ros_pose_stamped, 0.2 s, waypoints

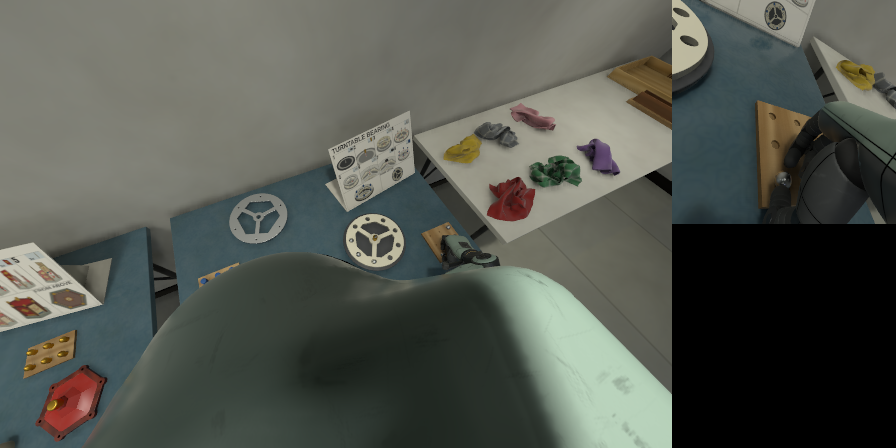R 161 -577 788, 0 0 -100, 83 -56 0, 14, tips 22 33 128, 23 79 130, 8 52 89, -14 49 79. Base. Camera 86 -30 1678, 41 -22 -89, -47 -88 0
pose: {position: {x: 0.1613, y: -0.5773, z: 0.7881}, orientation: {x: 0.883, y: 0.469, z: 0.001, w: 0.001}}
gripper: {position: 0.0137}
thumb: {thumb_x: 0.0224, thumb_y: 0.0330, thumb_z: 0.1283}
index: {index_x: 0.0233, index_y: 0.0791, index_z: 0.1304}
middle: {middle_x: 0.0076, middle_y: 0.0524, middle_z: 0.0891}
ring: {ring_x: -0.0137, ring_y: 0.0487, ring_z: 0.0793}
base: {forward: 0.0000, left: 0.0000, turn_left: 0.000}

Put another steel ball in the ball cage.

pose: {position: {x: 0.1611, y: -0.5764, z: 0.7891}, orientation: {x: 0.883, y: 0.469, z: 0.000, w: 0.002}}
gripper: {position: 0.0109}
thumb: {thumb_x: 0.0224, thumb_y: 0.0360, thumb_z: 0.1283}
index: {index_x: 0.0238, index_y: 0.0756, index_z: 0.1304}
middle: {middle_x: 0.0074, middle_y: 0.0528, middle_z: 0.0889}
ring: {ring_x: -0.0138, ring_y: 0.0491, ring_z: 0.0787}
base: {forward: 0.0002, left: 0.0000, turn_left: 0.000}
